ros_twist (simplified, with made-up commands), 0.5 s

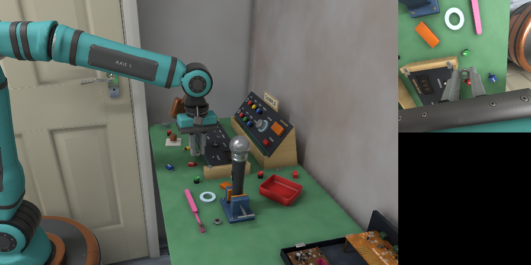R 664 95 106, 0 0 -100, -94 -33 0, 19. Camera 730 -729 571, -7 90 -44, 100 7 -1

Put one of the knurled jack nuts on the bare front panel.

twist: {linear: {x: 0.013, y: 0.213, z: 0.007}, angular: {x: -0.01, y: 0.00, z: 0.73}}
gripper: {position: 0.000}
